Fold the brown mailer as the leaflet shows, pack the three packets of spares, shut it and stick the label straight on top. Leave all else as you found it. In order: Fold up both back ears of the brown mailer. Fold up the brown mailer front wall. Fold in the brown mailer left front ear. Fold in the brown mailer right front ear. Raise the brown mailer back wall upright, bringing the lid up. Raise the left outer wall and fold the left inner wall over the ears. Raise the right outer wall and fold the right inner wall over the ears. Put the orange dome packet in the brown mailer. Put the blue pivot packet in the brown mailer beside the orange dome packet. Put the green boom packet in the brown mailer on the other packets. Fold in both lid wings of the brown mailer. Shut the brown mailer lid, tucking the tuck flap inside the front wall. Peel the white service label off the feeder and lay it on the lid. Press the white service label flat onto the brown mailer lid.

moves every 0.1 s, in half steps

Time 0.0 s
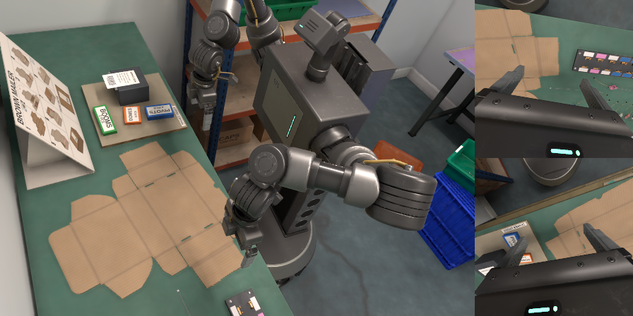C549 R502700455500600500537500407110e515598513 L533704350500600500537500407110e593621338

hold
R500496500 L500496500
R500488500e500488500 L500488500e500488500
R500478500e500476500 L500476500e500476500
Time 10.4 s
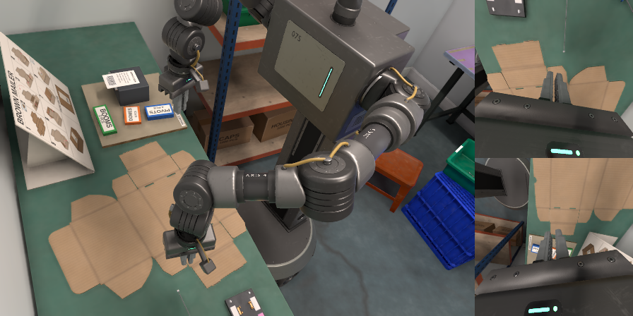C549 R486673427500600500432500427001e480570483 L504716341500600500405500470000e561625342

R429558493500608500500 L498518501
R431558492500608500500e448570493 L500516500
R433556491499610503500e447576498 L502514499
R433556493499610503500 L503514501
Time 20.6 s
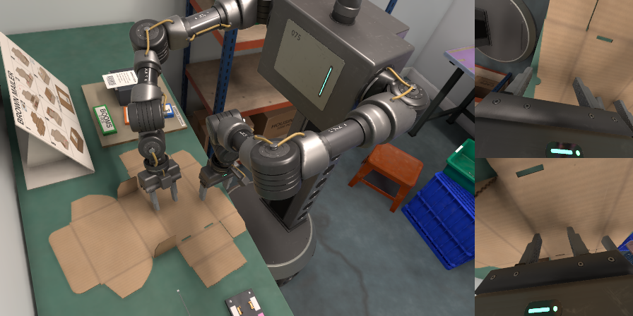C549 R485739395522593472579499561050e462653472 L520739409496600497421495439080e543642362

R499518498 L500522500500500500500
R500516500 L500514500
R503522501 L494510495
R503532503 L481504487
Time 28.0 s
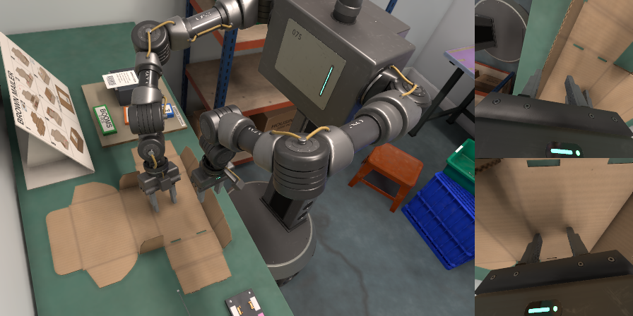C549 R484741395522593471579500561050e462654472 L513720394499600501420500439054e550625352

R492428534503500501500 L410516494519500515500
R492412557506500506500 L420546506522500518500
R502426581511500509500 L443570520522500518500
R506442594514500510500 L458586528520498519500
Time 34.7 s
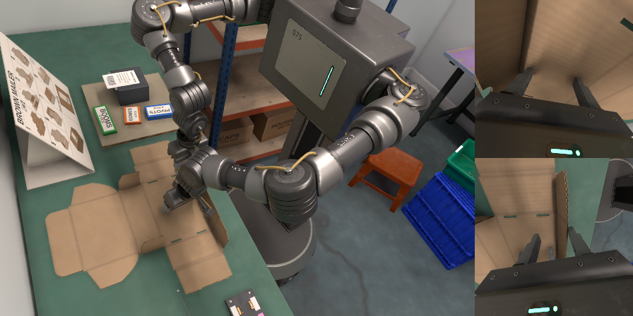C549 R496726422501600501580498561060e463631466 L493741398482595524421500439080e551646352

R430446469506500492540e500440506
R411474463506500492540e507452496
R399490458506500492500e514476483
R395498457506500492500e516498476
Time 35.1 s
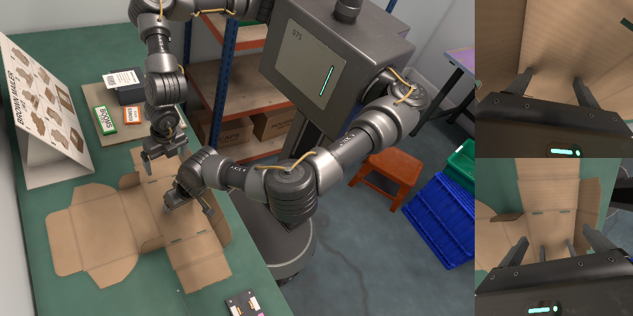C549 R479717415507600505579491560110e464622466 L493741398482595523421500439080e551646352

R395502457505500494500e527506460
R402510459505500494500
R411522463505500494500
R438550475
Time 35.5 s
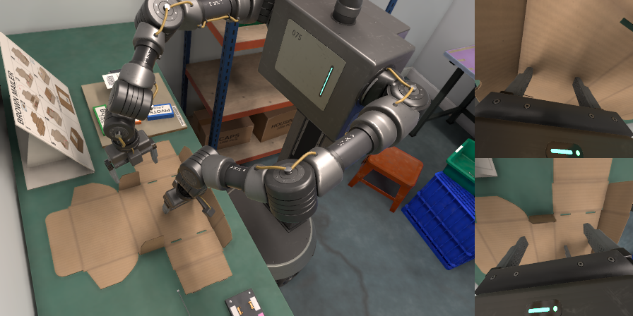C549 R459719407512599509579485560110e471626455 L493741398482595523421500439080e551646352

R476584491502500499500
R497582503
R501546504
R498514501
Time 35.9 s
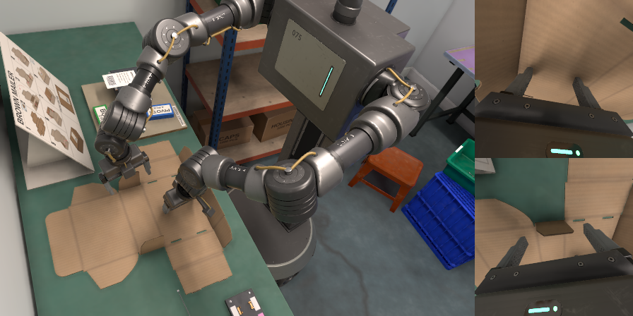C549 R456731407513599510579484560110e475637451 L493741398482595523421500439080e551646352

hold
hold
hold
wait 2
R497506499
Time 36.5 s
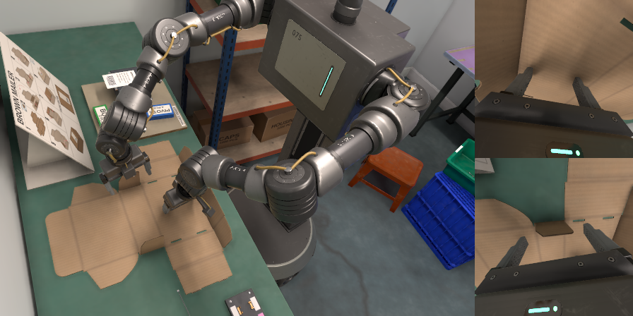C549 R457732407512599509579485560110e475637451 L493741398482595523421500439080e551646352

hold
hold
hold
R503502503
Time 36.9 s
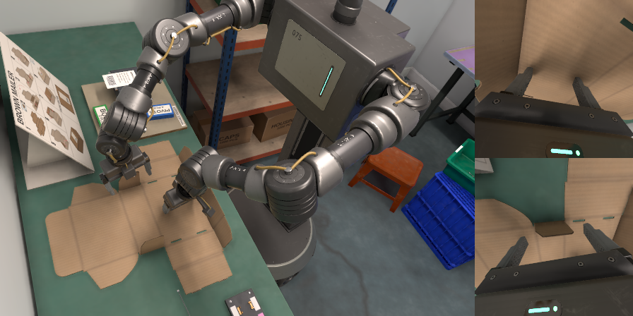C549 R457732407512599510579484560110e475637451 L493741398482595524421500439080e551646352

R509498508
R511488509
R512478511
R517472514
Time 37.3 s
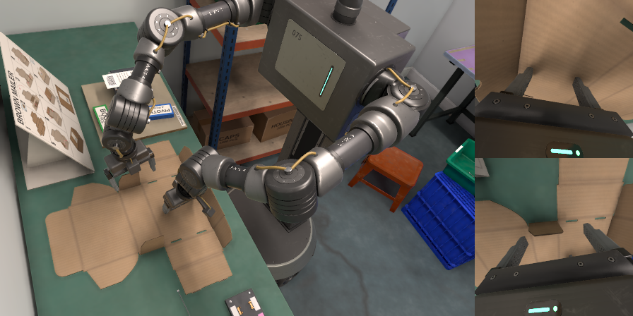C549 R460728409512599509579485560110e471634455 L493741398482595524421500439080e551646352

R522472518
R528474523
R534478527
R539484530
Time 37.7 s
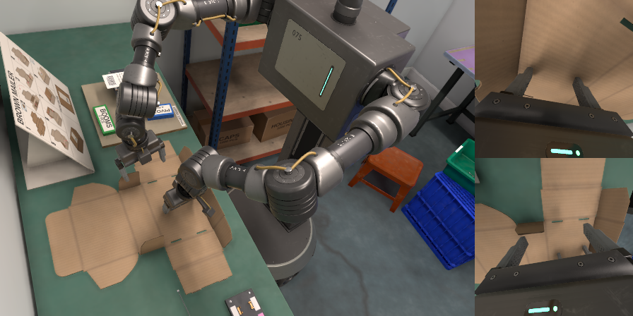C549 R467722415512599509579485560110e465628462 L493741398482595524421500439080e551646352

R541492531
R541502531
R536510529
R528516523498500501500
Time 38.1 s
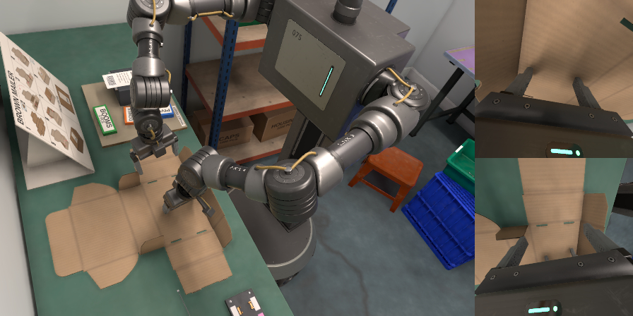C549 R476723421512599509579485560110e461627469 L493741398482595523421500439080e551646352

R519518515495500506500
R509516508494500508500
R504516499493500511484
R499514484492500509500
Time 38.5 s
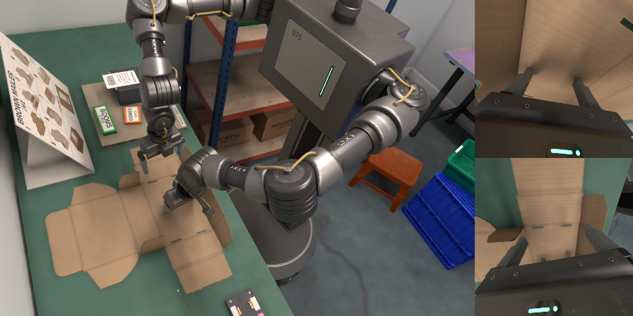C549 R478725423505600504579494560110e459629472 L493741398482595523421500439080e551646352

R496512474494500508462
R494510468494500506500
R497512471495500506464
R498518480
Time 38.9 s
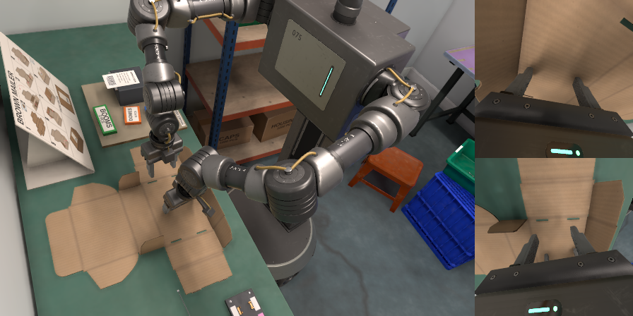C549 R478727417500600500580500561057e461630469 L493741398482595523421500439080e551646352

R499520490
R497514497
hold
R496504499
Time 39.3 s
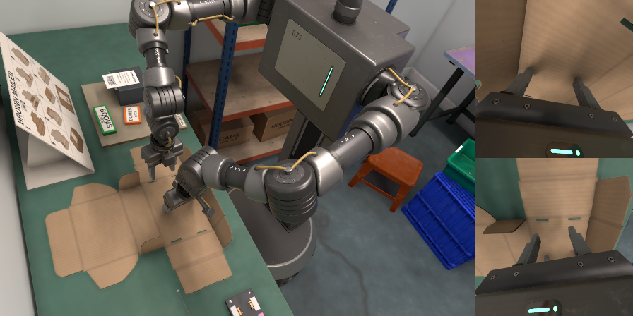C549 R479729417500600500580500560056e462632468 L493741398482595523421500439080e551646352

hold
L506530505
L503506503
R498504494497502499494 L503478497
R501506477490506495500 L511444482495504497500
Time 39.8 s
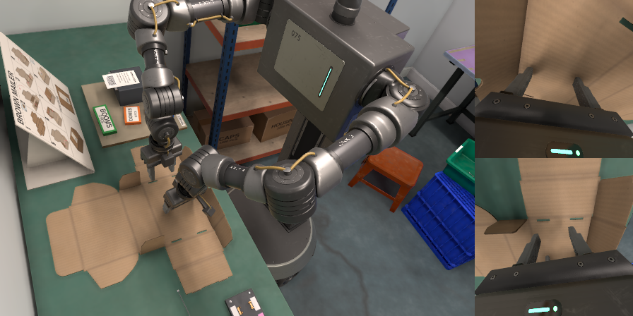C549 R478730416501600500580500560055e462632468 L493740397483596523421501439080e552645351

R506510458484510490500 L527418465492506494500
R507514450479512488500 L544418459489508493500
R507516448477512488500 L555428462489510493500e526428475
R507520450477512488500e495532512 L573458473487510491500e528446475
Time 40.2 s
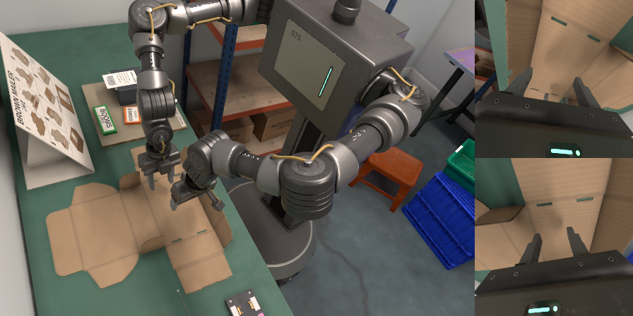C549 R479733406508599486584501554050e461638470 L501723390487598517417499444080e556630346

R509522449479512486500 L592484486489508491500e528466477
R512524450479512486500 L602496492489508491500e532480474
R514528458479512488500 L605500493489508491500e527486479
R511524474486508494500 L603500494489508491500
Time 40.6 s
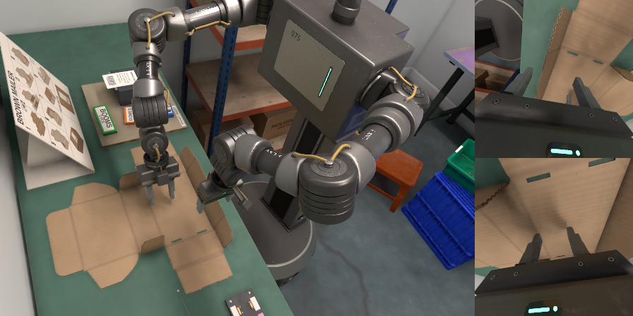C549 R481737397515595473588500547050e460646472 L519721387493599510415499448080e562625341

R503520489 L601498494489510493500
R502520499 L603504494489510493500
R500518500 L595514490489508493500
R500518500 L569546481492504494500
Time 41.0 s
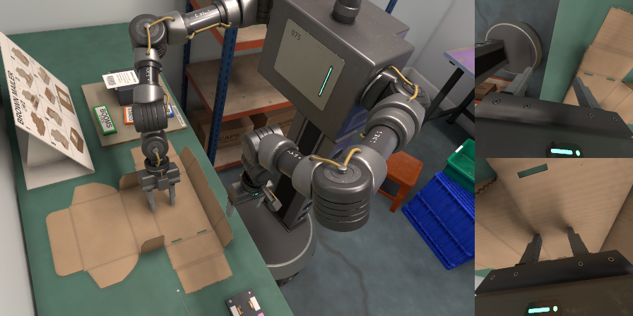C549 R482741395516593468589500545050e461649472 L542722386499600502411500454080e567624337

R501520502 L538570474
R501528502 L512556479
R501534502
R499536503
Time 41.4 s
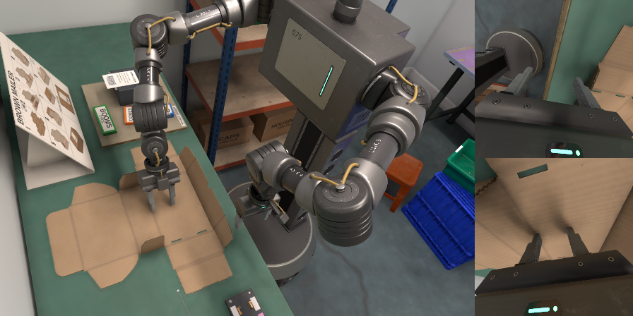C549 R482741395516593467589500545050e461650472 L548731382500600500411500455080e570632334

R499536503502500499500 L497502499
hold
hold
hold
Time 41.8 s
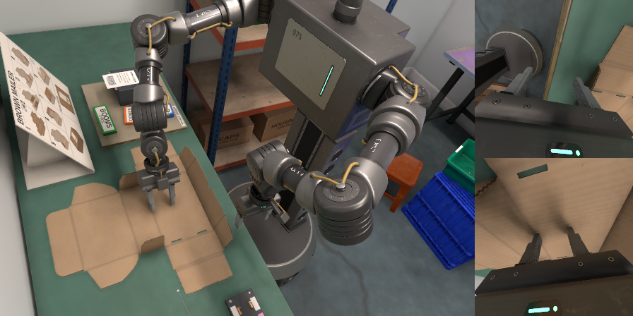C549 R482741395517593467589500545050e461650472 L548731383500600500411500455080e570633334

hold
L492502496
L489502493
Le496494501
hold
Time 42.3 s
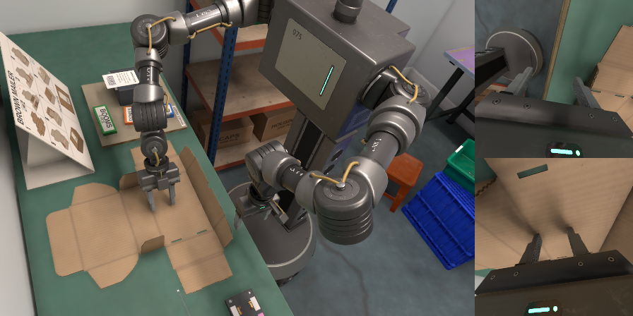C549 R482741395517593467589500545050e461650472 L547731382500600500411500455080e570632335

hold
hold
L468508478502502499500
L441512459502502499505
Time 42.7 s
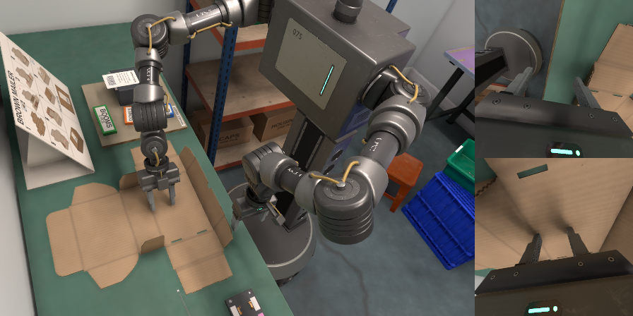C549 R482741395517593467589500545050e461650472 L543732380500600500411500455080e570632335

L437510450
L444506453
L440502468e483490512
L429502488
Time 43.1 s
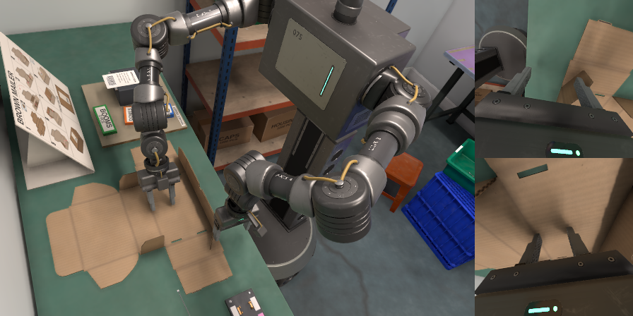C549 R482741395516593467589500545050e461650472 L532733373500600501410501456085e569632335

L427502514
L433502533500500500485
L445504546
L455504550500500500463
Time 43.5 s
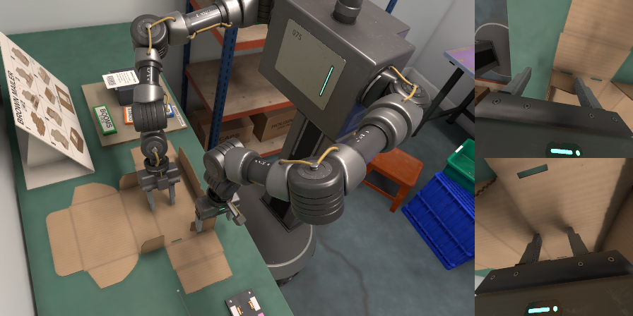C549 R482741395516593467589500545050e461650472 L519732381500600501410501455077e559632343

L467504548
L475504541500500500460
L482504529500500500467
L486504515
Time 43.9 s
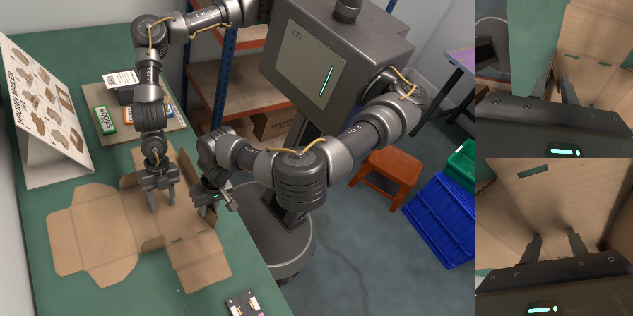C549 R482741395516593467589500545050e461650472 L515733389500600500411500455023e552634350

hold
hold
L495502497500500500490
L495502497500500500490
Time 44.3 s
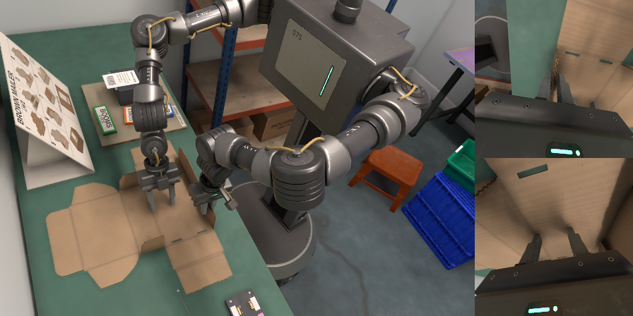C549 R482741395516593467589500545050e461650472 L515733389500600500410500455013e551634351

L495502497502500499496
hold
L494504495
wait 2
L494504495500500500508
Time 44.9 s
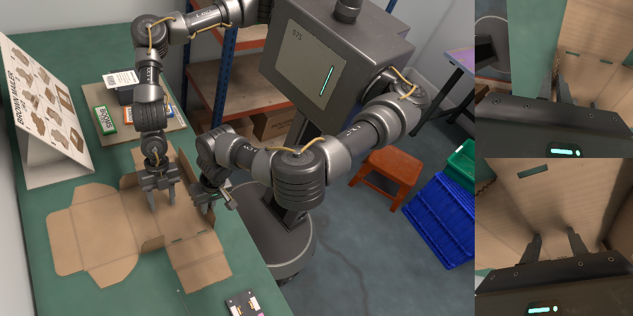C549 R482741395516593467589500545050e461650472 L515732389500600500411500455011e551634351

hold
hold
hold
L495492497502500499521
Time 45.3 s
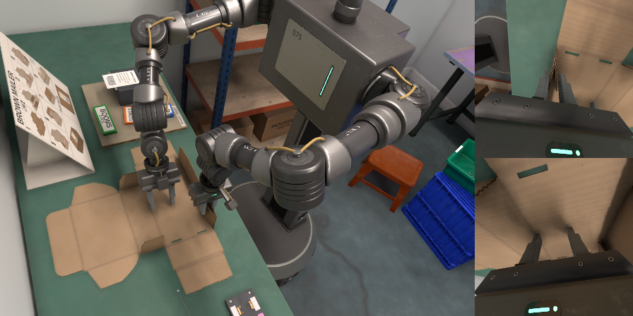C549 R482741395517593467589500545050e461650472 L515733389500600500411500455019e551634351

L491472497e500468500
L486450496e501456502
L480436498e499448504
R498514507 L460448498505500503540
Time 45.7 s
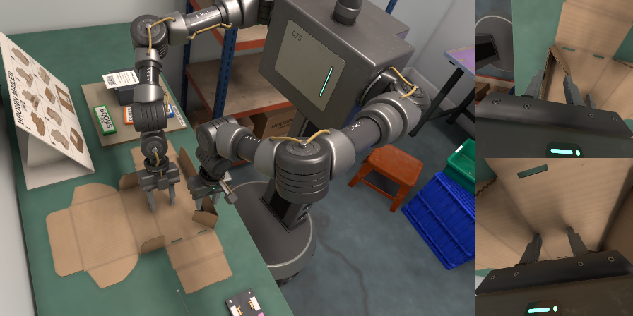C549 R482741395517593467589500545050e461650472 L513723389500600500411500455040e551626351

R497476518 L425478500514500506500
R498440534503500501515 L413520508522500510500
R502416547503500503500e472436538 L421546522525500513500
R512424567510500505500e477436534 L447570533525500513500
